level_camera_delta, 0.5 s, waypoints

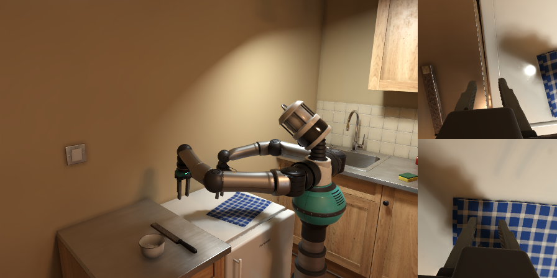R 54 689 1496, -10 99 7, 60 0 80, 35. L -125 604 1317, -7 99 13, 74 -4 67, 35. Camera 779, 0 24 97, 100 0 0

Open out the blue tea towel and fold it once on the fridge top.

R471541478500500501500 L500500500500500500500
